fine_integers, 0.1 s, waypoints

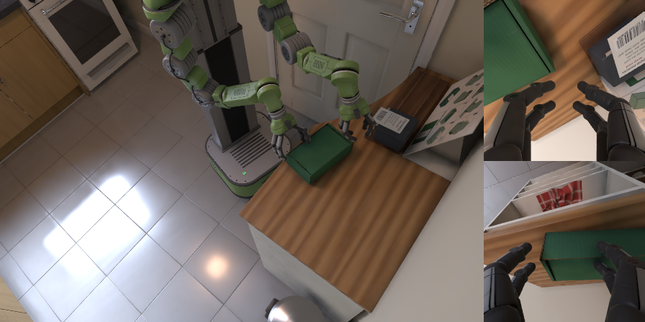R 499 -46 867, 50 1 -86, -1 100 1, 100, tips 19 -58 147, 18 58 147, -18 58 147, -18 -58 147. L 634 140 937, 35 7 -94, 39 90 21, 33, tips 19 27 147, 18 -22 146, -18 -22 147, -18 22 147. Base. Camera 1038 -482 1962, -48 19 -85, 58 80 -14
49861,-4558,86686,-105,26125,104,9963,1862,-5805,14659,1842,5758,14678,-1842,5774,14680,-1842,-5779,14692,63431,13988,93722,6090,27387,2078,3342,1877,2736,14661,1842,-2206,14626,-1842,-2198,14655,-1842,2236,14684,0,0,0

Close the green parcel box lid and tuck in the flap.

50084,-4664,87180,-547,26227,16,9994,1859,-5815,14655,1842,5722,14661,-1842,5810,14686,-1842,-5764,14678,62494,15929,93742,7480,26595,3212,2438,1877,2037,14562,1842,-1437,14427,-1842,-1414,14456,-1842,1430,14436,17,30,0
